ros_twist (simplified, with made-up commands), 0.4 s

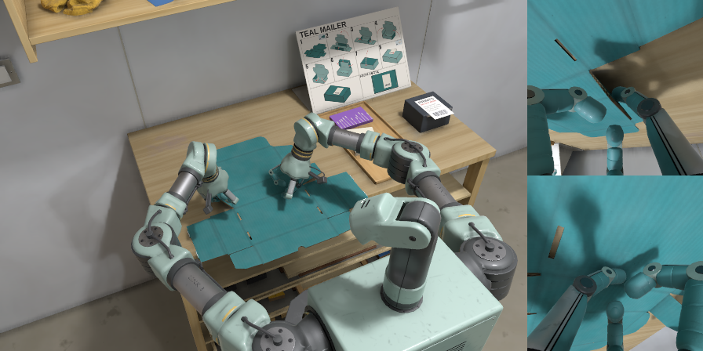R 630 -62 10, 0 34 -94, -1 94 34, 14, tips 0 6 142, 17 10 108, -16 9 108. L 674 131 48, 29 -19 -94, -1 98 -20, 12, tips 0 4 149, 17 -10 109, -16 -10 108. Base. Camera -318 356 1061, 69 -26 -68, -39 -92 -5

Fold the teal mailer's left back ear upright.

right_twist: {linear: {x: 0.000, y: 0.000, z: 0.000}, angular: {x: 0.00, y: 0.00, z: 0.00}}
right_gripper: {position: 0.016}
right_thumb: {thumb_x: 0.000, thumb_y: -0.013, thumb_z: 0.007}
right_index: {index_x: 0.000, index_y: 0.000, index_z: 0.000}
right_middle: {middle_x: 0.000, middle_y: 0.000, middle_z: 0.000}
left_twist: {linear: {x: 0.002, y: -0.111, z: -0.005}, angular: {x: -0.09, y: 0.17, z: -0.05}}
left_gripper: {position: 0.011}
left_thumb: {thumb_x: 0.000, thumb_y: -0.010, thumb_z: -0.004}
left_index: {index_x: 0.000, index_y: 0.000, index_z: 0.000}
left_middle: {middle_x: 0.000, middle_y: 0.000, middle_z: 0.000}
cmd_vel: {linear: {x: 0.000, y: 0.000}, angular: {z: 0.000}}
